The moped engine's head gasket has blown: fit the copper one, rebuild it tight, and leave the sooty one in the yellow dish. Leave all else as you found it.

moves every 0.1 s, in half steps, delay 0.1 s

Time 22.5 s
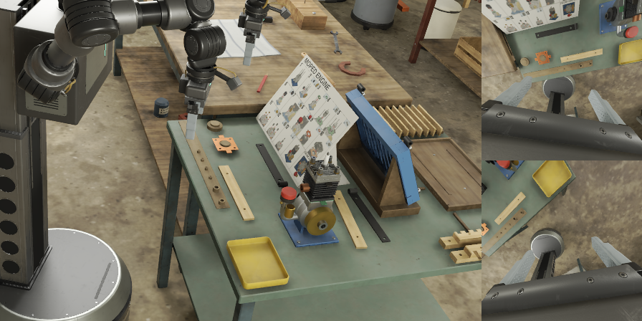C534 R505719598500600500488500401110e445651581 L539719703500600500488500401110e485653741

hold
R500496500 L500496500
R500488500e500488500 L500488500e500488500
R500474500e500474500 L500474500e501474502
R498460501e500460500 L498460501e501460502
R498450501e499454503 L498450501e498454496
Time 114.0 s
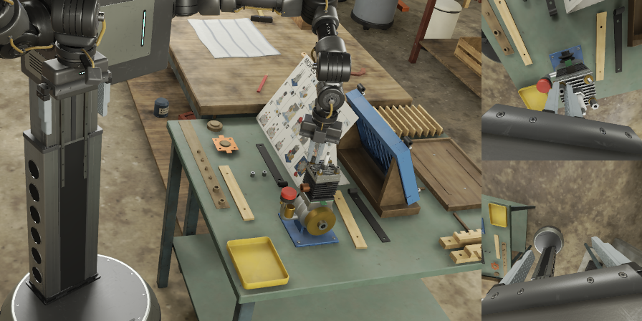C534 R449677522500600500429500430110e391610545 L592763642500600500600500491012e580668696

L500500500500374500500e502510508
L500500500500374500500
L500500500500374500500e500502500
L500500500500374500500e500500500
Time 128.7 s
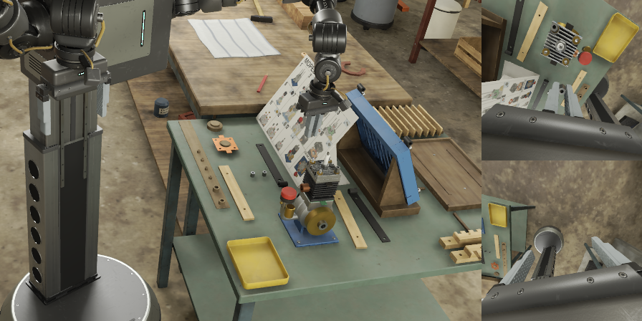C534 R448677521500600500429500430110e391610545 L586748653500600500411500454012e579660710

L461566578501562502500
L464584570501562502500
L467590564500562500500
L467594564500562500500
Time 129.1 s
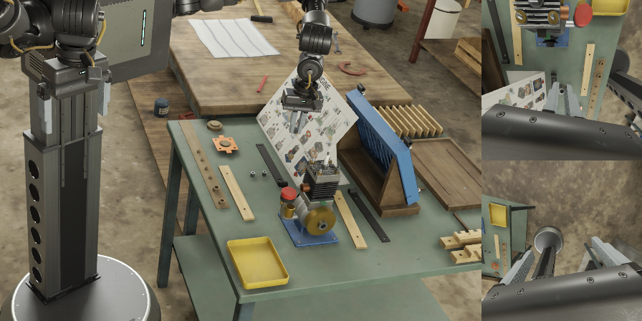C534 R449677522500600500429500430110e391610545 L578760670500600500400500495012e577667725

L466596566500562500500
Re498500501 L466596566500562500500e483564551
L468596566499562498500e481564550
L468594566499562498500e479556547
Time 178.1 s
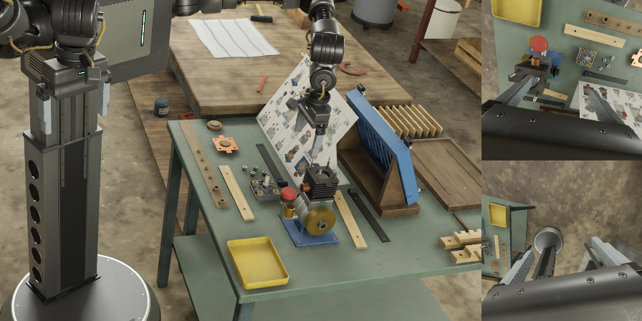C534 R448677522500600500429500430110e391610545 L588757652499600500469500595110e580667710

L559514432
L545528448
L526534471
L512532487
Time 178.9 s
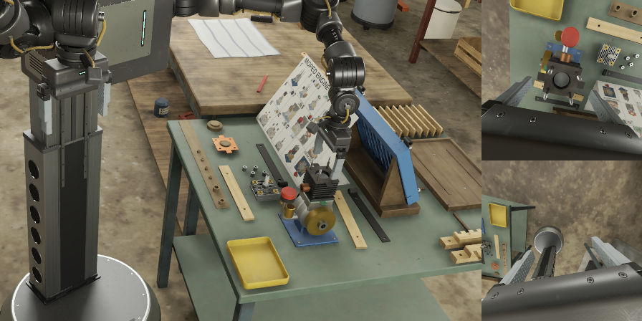C534 R449677522500600500429500430110e391610545 L600764638499600500469500595110e580671691

hold
L500508500
L500520500
L500530500
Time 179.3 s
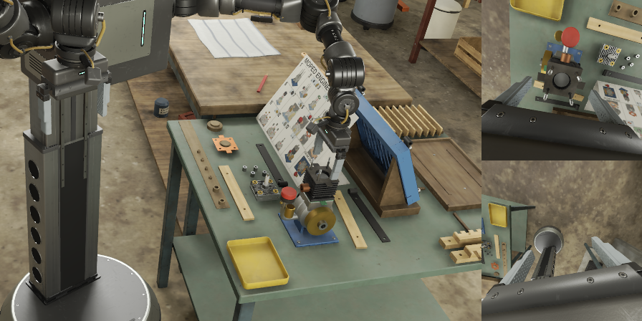C534 R449677522500600500429500430110e391610545 L600764638500600500469500595110e580671691

L500536500
L500532500e501510493
L500522500e499508494
L498512501e498506496
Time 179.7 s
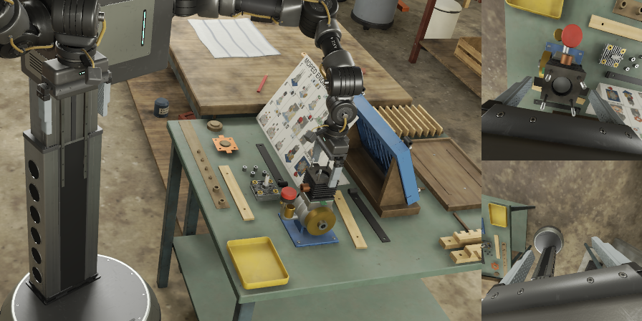C534 R449677522500600500429500430110e390610545 L600771638500600500469500595110e580675690

L498510501e499508498
hold
hold
hold
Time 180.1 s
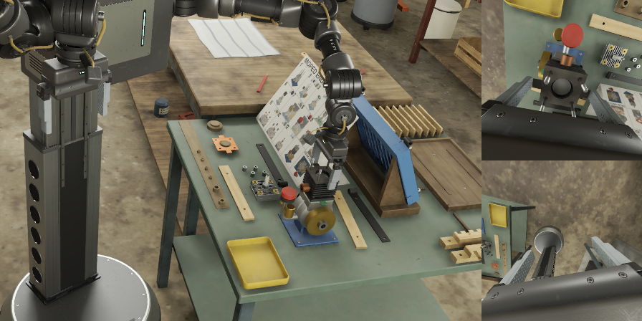C534 R449677522500600500429500430110e391609545 L600772638500600500469500595110e580676689

hold
L500498500500500500493
hold
hold
L500500500500500500493
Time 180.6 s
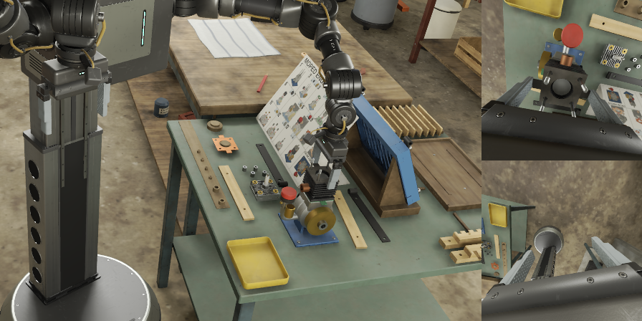C534 R449677522500600500429500430110e391610545 L600772638500600500469500595106e580676689

hold
L500500500500500500493
L500500500500500500504
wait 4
L500492500
L500482500
L500464500
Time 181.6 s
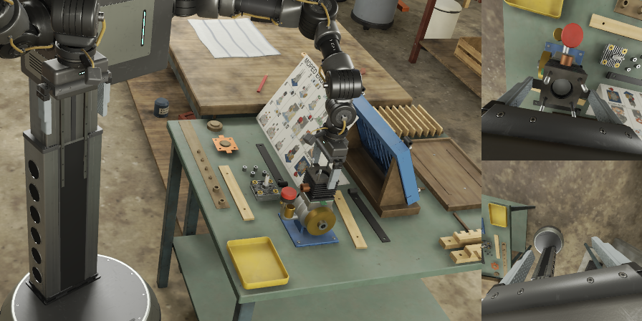C534 R449677522500600500429500430110e391610545 L600772638500600500469500595105e580676689

L498450501
L498430501
L497416499
L494406492e491434500
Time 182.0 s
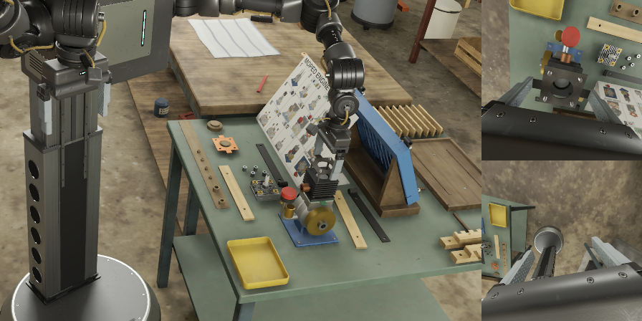C534 R449677522500600500429500430110e391610545 L600763638500600500469500595105e580670691

L485404483e487426491
L468422463e485438474
L450446442e482450455
L440484430e483472439
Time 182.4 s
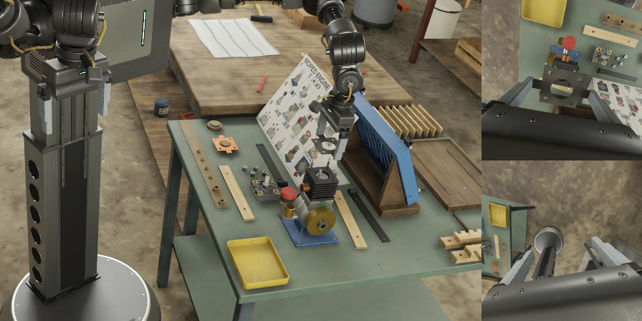C534 R449677522500600500429500430110e391610545 L597745635500600500468500595105e578658690

L439518428e487498435
L443554432500500500500
L451578439
L455592447
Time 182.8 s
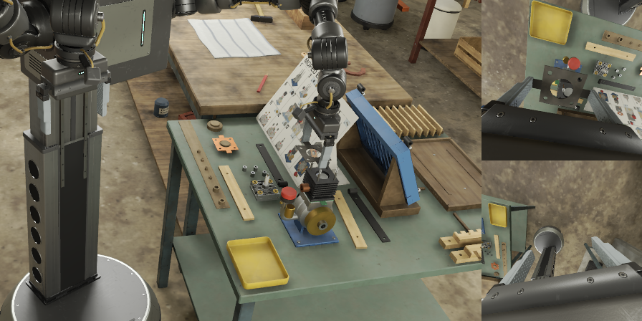C534 R448677521500600500429500430110e391610545 L585747621500600500469500595105e575656677

L456596448
L453596448
L453596448
L452596446
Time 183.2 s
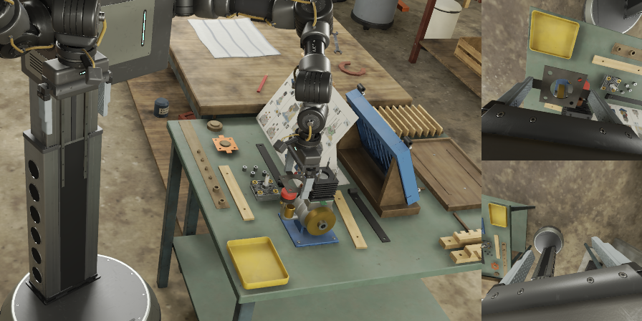C534 R449677522500600500429500430110e391610545 L576766610500600500468500595105e573669665

L454596445
L455596447500502500500
L457596450
L462596456
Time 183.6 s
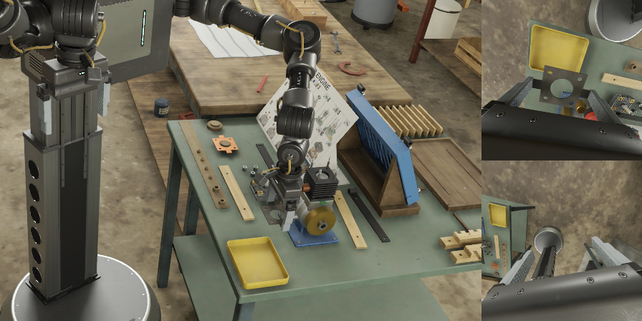C534 R449677522500600500429500430110e391610545 L567785599499600501469499595105e567684651

L471590465
L483572480
L494548492
L500522500
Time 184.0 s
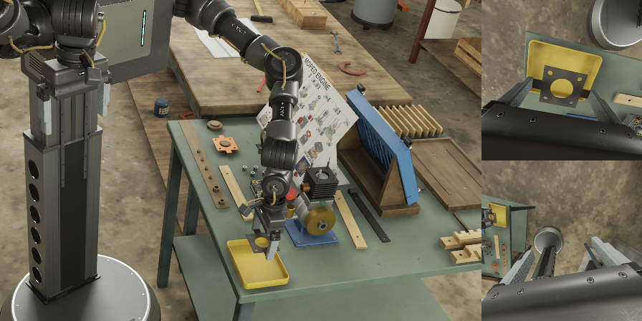C534 R449677521500600500429500430110e391610545 L560803592499600501469499595105e557698642

hold
hold
L500498500
hold
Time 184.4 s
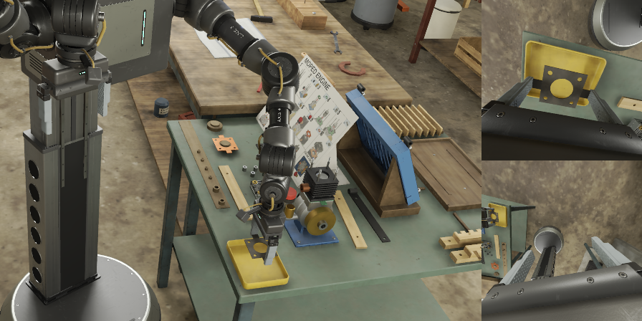C534 R449677522500600500429500430110e391610545 L560806592500600500469500595105e556701642

L497506499
L496520500
L496540502
L496556502499500498500
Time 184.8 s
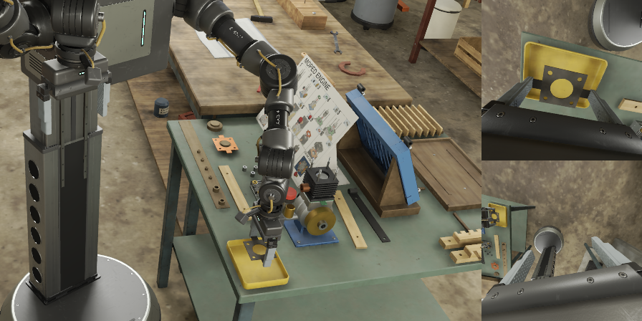C534 R449677522500600500429500430110e391610545 L560809592500600501469499595105e556702641

L496560500
L496548500
L500530500
L500518500
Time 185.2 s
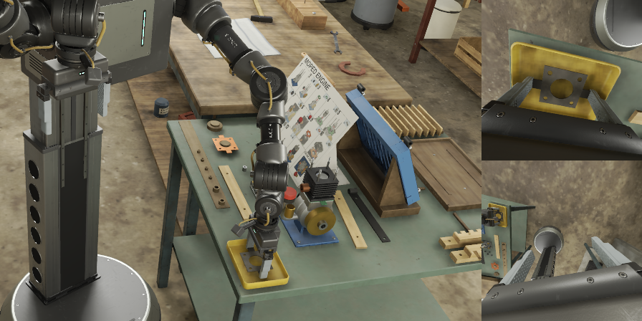C534 R449677522500600500429500430110e391610545 L559820592500600500469500595105e551710639

L500510500
hold
hold
hold
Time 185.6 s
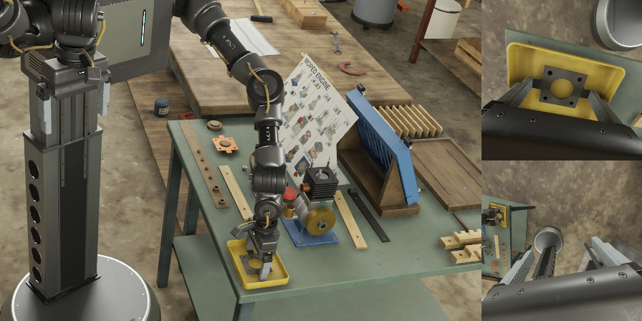C534 R448677522500600500429500430110e391610545 L559821592500600500469500595105e549712639

hold
hold
hold
L498502501500500500510
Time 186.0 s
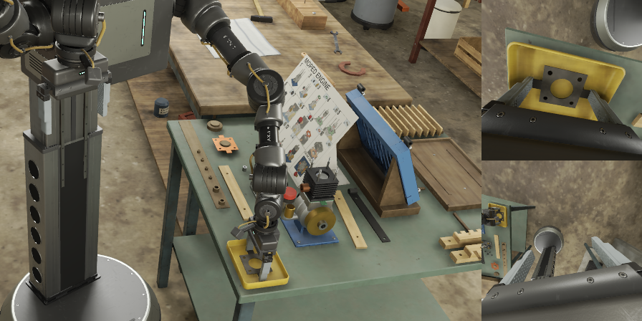C534 R449677522500600500429500430110e391610545 L559821592500600500469500595105e549712639

hold
hold
hold
hold
